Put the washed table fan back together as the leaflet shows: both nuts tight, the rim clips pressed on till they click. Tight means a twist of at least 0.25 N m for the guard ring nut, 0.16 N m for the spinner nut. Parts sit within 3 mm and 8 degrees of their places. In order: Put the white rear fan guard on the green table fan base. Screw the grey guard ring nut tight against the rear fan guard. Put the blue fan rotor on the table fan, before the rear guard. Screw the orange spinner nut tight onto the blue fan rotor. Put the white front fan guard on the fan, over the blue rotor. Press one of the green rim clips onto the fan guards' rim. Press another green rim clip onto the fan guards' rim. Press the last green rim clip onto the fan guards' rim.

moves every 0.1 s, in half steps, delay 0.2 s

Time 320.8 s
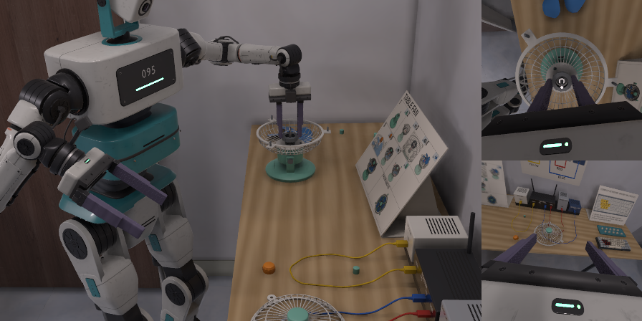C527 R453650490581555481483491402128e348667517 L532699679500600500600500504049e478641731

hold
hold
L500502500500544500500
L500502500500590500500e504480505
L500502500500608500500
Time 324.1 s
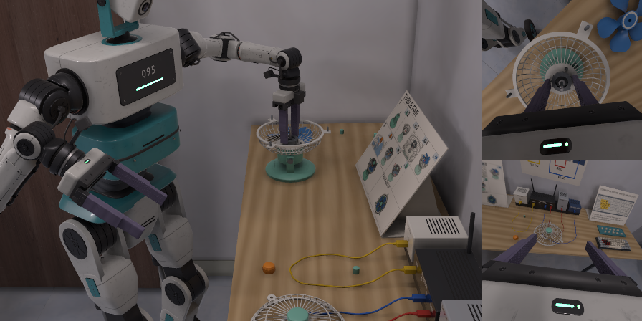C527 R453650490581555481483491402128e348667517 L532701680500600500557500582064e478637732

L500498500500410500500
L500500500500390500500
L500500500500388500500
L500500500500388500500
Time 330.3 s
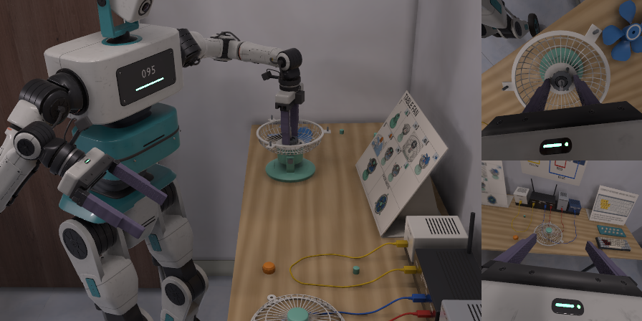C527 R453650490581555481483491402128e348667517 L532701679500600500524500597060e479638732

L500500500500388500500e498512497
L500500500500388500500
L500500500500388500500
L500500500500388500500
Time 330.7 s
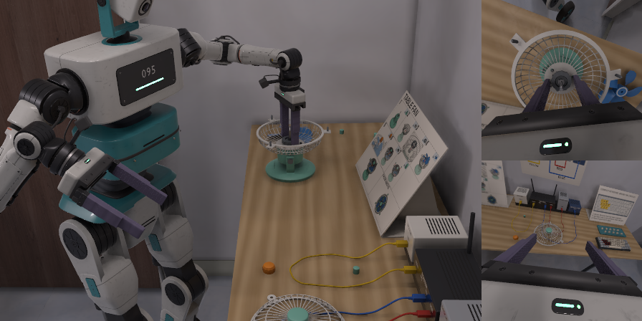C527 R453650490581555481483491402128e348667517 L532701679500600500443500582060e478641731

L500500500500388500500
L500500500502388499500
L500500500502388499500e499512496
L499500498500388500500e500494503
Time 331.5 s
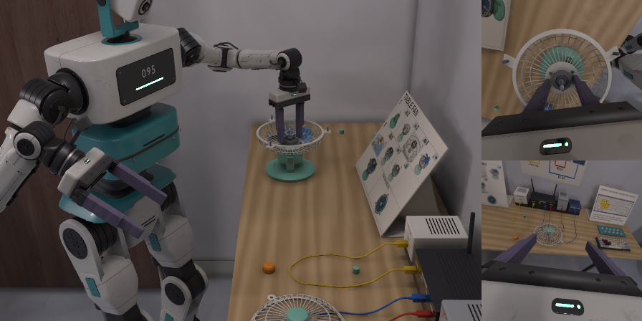C527 R453650490581555481483491402128e348667517 L532701679500600500427500432060e477646729

L500500500500388500500e500496503
L500502500500388500500e500494503
L500500500500388500500
L500500500500388500500e499504498
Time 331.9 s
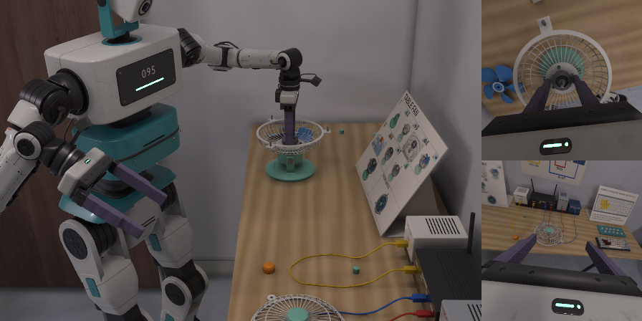C527 R453650490581555481483491402128e348667517 L532701679499600500504500400060e477645730

L500500500500388500500e500496503
L500500500502396499478
L500500500500436500500
L500500500500478500500
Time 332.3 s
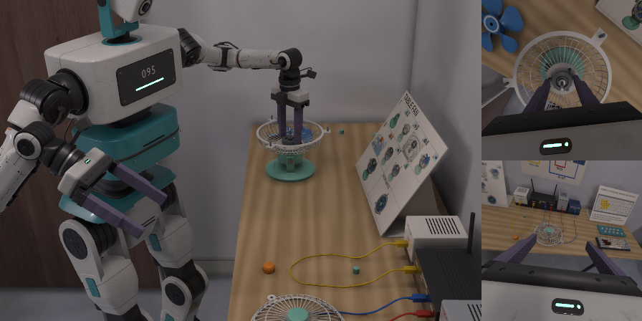C527 R453650490581555481483492402128e348667517 L532701679500600500577500436060e477646729

hold
hold
hold
L498500501500548500500
L498500501500594500500
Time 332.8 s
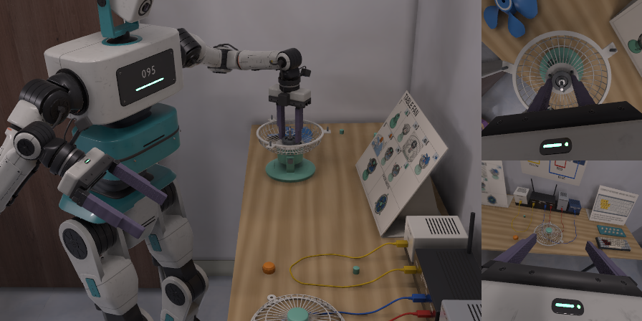C527 R453650490581555481483491402128e348667516 L532701679500600500583500444050e477647729

L498500501501612502500
L498500501500614500500
L498500501500614500500e503476508
L498500501501612502500
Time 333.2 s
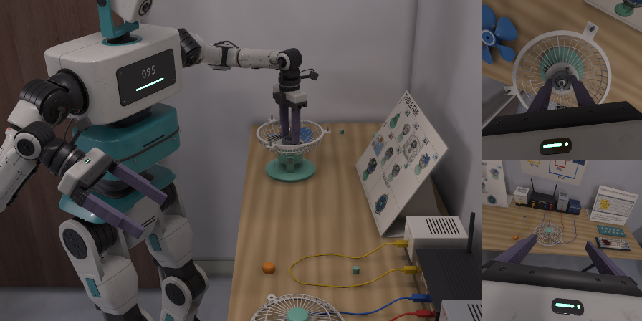C527 R453650490581555481483491402128e348667516 L532701679500600500529500404050e477643730

L498500501500612500500
L498500501500612500500
L500500503500612500500
L500500503500614500500
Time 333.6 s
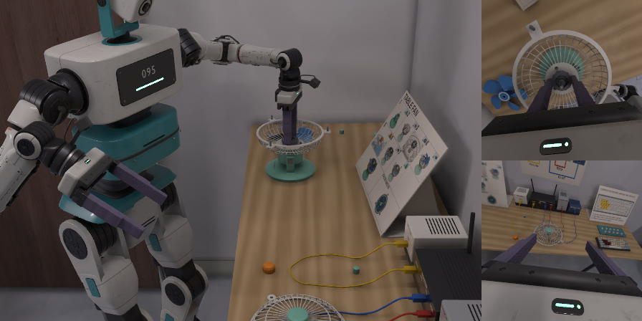C527 R453650490581555481483491402128e348667517 L532701679500600500447500415050e478639731

L500500503503614500500
L500500503503612500500e503498500
L500500503500612500500
L500500503500612500500
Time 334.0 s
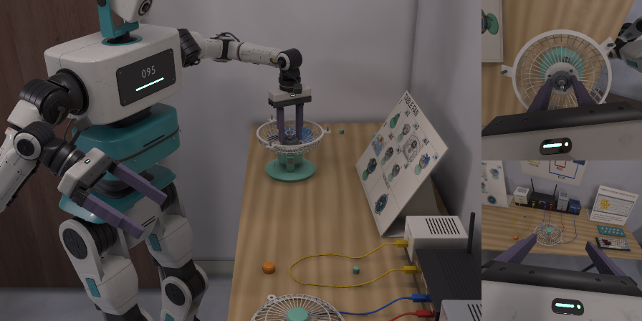C527 R453650490581555481483492402128e348667517 L532701679500600500401500485050e479637732

L500500503502612499500e500500500
L500500503502612499500
L500500503500614500500
L500500503500614500500
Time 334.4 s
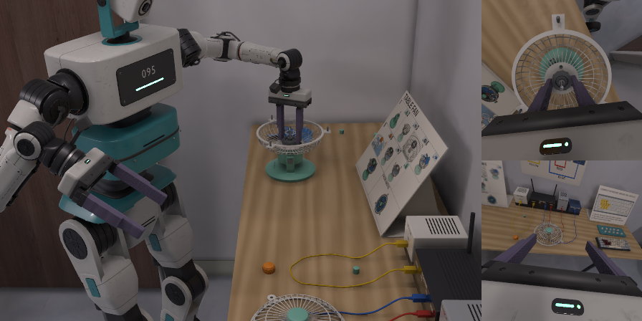C527 R453650490581555481483492402128e348667516 L532702679500600500423500564050e479637732

L500500503500612500500e498512497
L501500502500612500500
L501500502500612500500
L501500502500604500515
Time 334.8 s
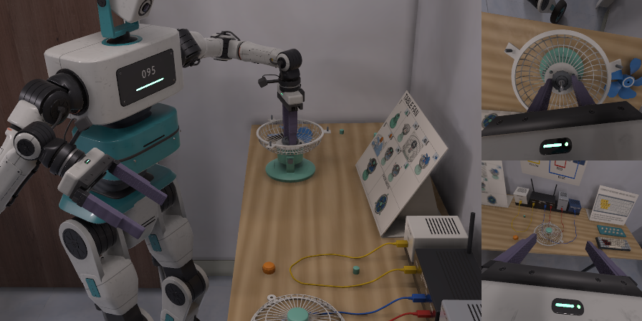C527 R453650490581555481483492402128e348667516 L532702679500600500498500600050e479638732

L501500502500566500510
hold
hold
hold
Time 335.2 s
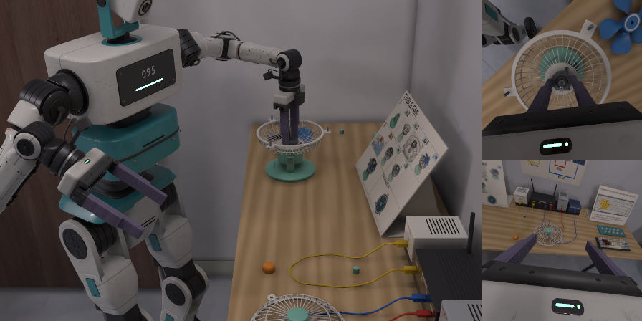C527 R453650490581555481483491402128e348667516 L532702679500600500556500583050e479636732

hold
L499500498500492500500
L499500498500452500500
L500500500500410500500
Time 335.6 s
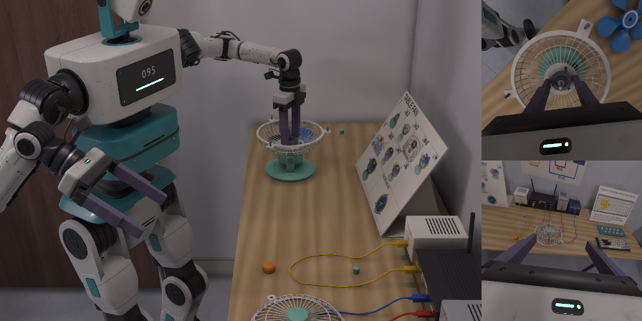C527 R453650490581555481483491402128e348667516 L532702679500600500556500583060e479636732

L498500501500392500500
L500500500500388500500
L500500500500388500500
L501500502500388500500
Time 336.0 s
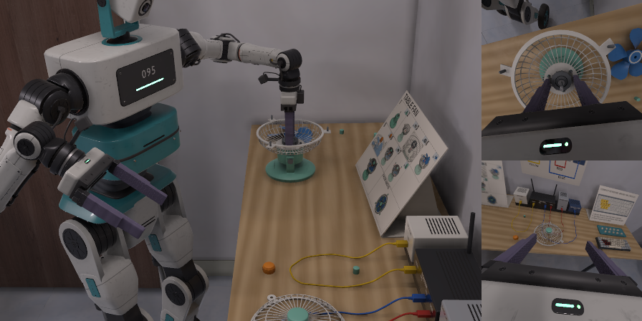C527 R453650490581555481483491402128e348667516 L532702679500600500492500600060e478640731

L500500500500388500500
L500500500500388500500
L500500500500388500500
L500500500500388500500
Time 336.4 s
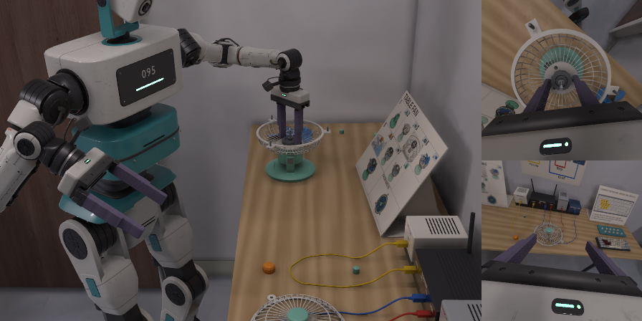C527 R453650490581555481483491402128e348667516 L532702679500600500420499559060e478644730

L500500500500388500500e498498501
L500500500500388500500e501490504
L500500500500388500500
L499500498500388500500e498500501
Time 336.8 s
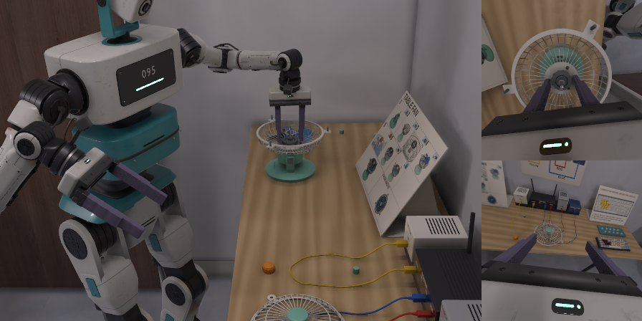C527 R453650490581555481483491402128e348667516 L532702680499600500402500478060e477645729

L499500498502388499500
L500500500502388499500e498506497
L500500500500388500500e498498501
L501500502500388500500e500496503
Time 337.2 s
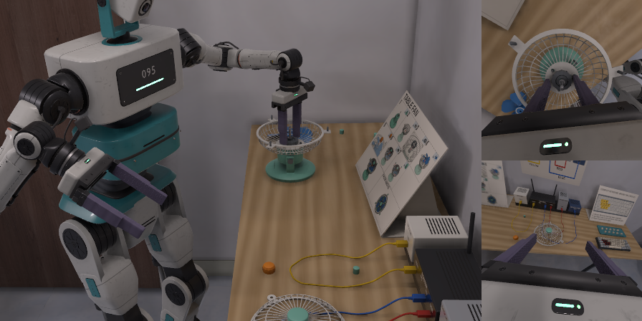C527 R453650490581555481483491402128e348667517 L532702679500600500453500412060e477646729

L502500499500388500500e500498503
L502500499500388500500e500496503
L500500500500388500500
L500500500500396500478e499506498
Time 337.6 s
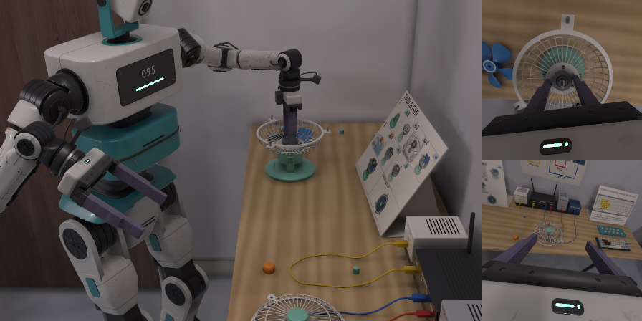C527 R453650490581555481483492402128e348667517 L532702679500600500536500407060e477645729

L500500500500436500500
L500500500502478499500
hold
hold
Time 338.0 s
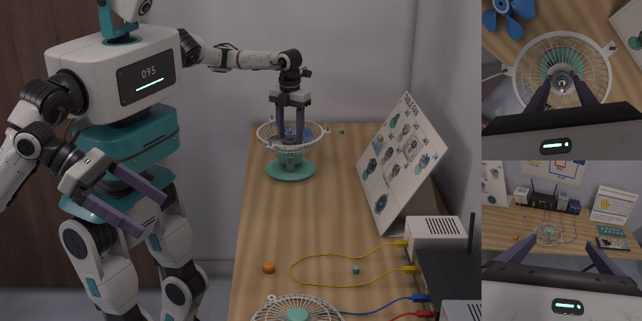C527 R453650490581555481483492402128e348667516 L532702679500600500583500444058e477646729

hold
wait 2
L498500501500548500500
L498500501501596502500
L498500501501612502500e506472508
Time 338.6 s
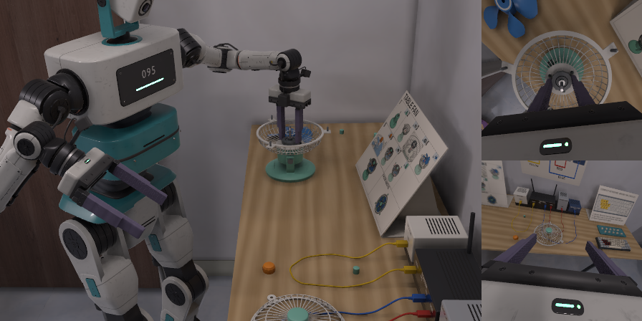C527 R453650490581555481483491402128e348667516 L532702679500600500574500433049e477646729

L498500501501612502500
L498500501501612502500
L498500501501614502500
L498500501501614502500
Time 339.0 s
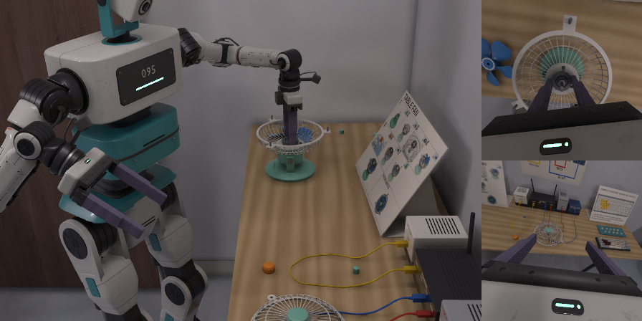C527 R453650490581555481483491402128e348667517 L532702679500600500498500400049e478641731

L498500501501612502500
L498500501500612500500e504480505
L500500503500614500500e501492502
L500500503501614502500e500506500
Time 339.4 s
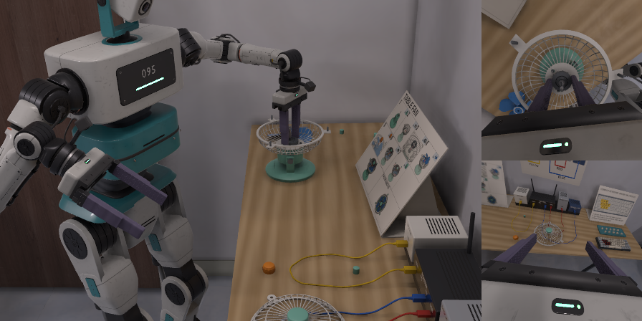C527 R453650490581555481483492402128e348667517 L532702679500600500423500437049e478637732

L500500503502612499500
L500500503502612499500
L500500503502614499500e500500500
L500500503502614499500
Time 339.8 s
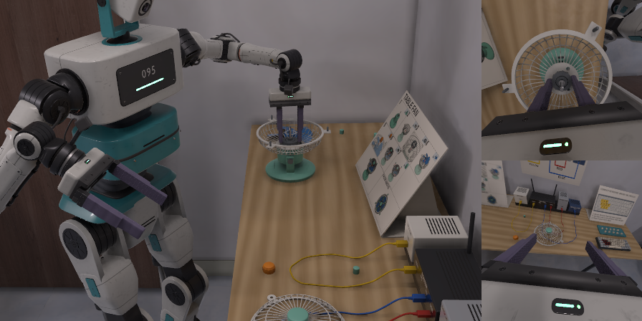C527 R453650490581555481483492402128e348667517 L532702679500600500402500518049e478637732

L500500503500612500500
L500500503500612500500
L501500502500610500500e499506498
L501500502500590500500
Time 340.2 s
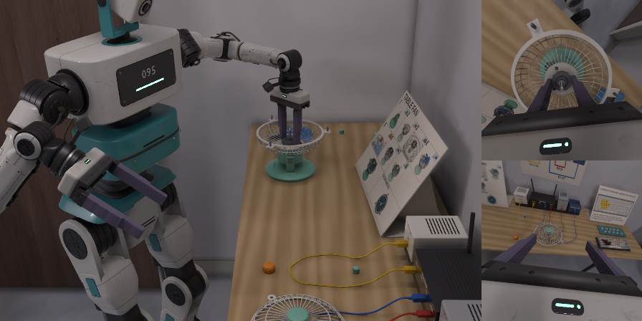C527 R453650490581555481483492402128e348667516 L532702679500600500449500586049e479636732

L501500502500570500500
L501500502500562500500
L501500502500554500500
L501500502500534500500
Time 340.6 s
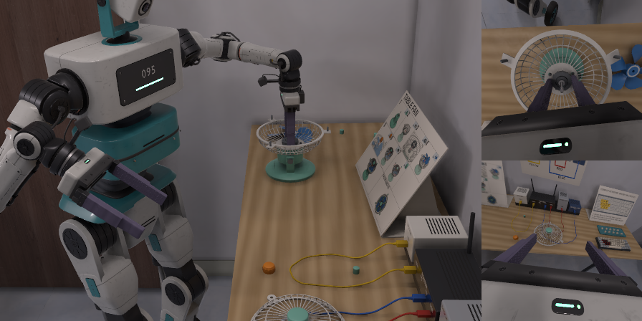C527 R453650490581555481483491402128e348667517 L532702679500600500506500600050e479637732

hold
L500498500502506499500
hold
hold
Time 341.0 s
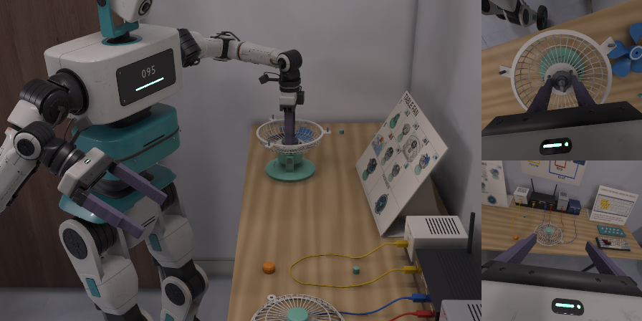C527 R453650490581555481483491402128e348667517 L532702679500600500519500598050e479637732

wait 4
L500496500
hold
hold
L500496500500504500515
L500496500500504500510
hold
hold
hold
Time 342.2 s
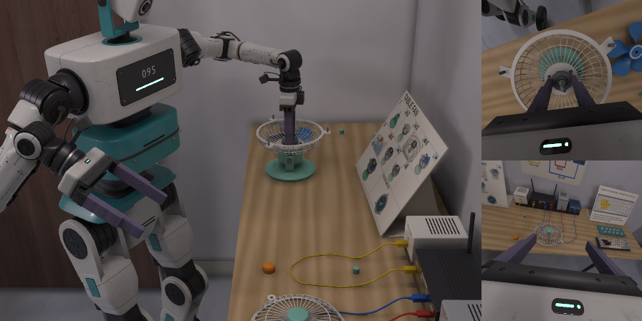C527 R453650490581555481483491402128e348667517 L532702679500600500521500598060e479637732

hold
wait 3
L500502500
hold
L500502500
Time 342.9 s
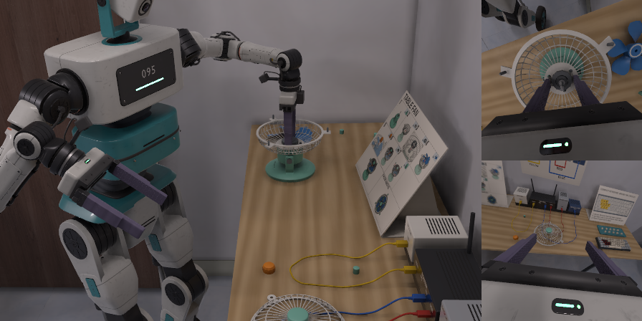C527 R453650490581555481483491402128e348667517 L532702679500600500522500598060e479637732

hold
hold
hold
L500476500
L498452501
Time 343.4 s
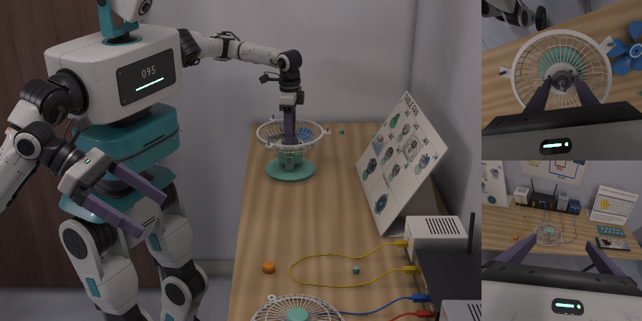C527 R453650490581555481483491402128e348667517 L532702679500600500522500598060e479637732

L499438506
L500438510502494499500
L499448523500472493500
L499462538498446487500
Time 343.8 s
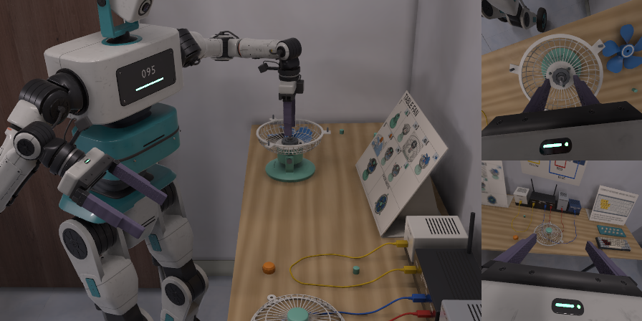C527 R453650490581555481483491402128e348667517 L532690680501600500520500598060e479637732

L499470553495430484500
L500474560493424483500
L499478563490422483500e437534499
L499482566490422483500e435518503
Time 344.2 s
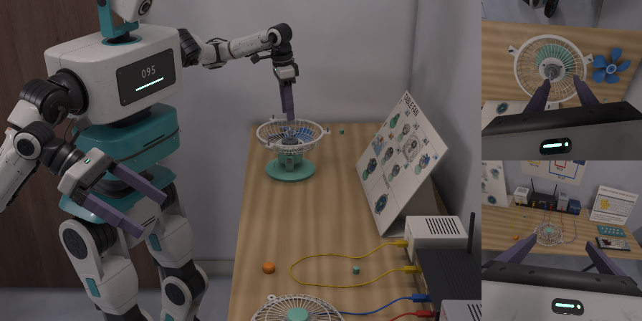C527 R453650490581555481483491402128e348667517 L532682691513599499471504596060e467646732

L498490568487424482500e432524496
L498502568481424481500
L497516567479424481500
L496524562477426482500
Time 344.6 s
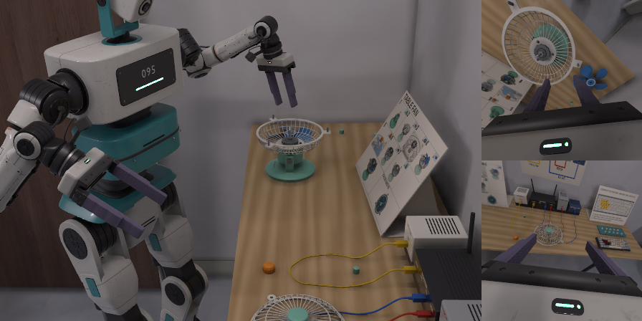C527 R453650490581555481483491402128e348667517 L531680706527596500425521562060e452653730

L499524553474428482500
L502524543471428481500
L501528539470428483500
L500532540467430482500e470558440
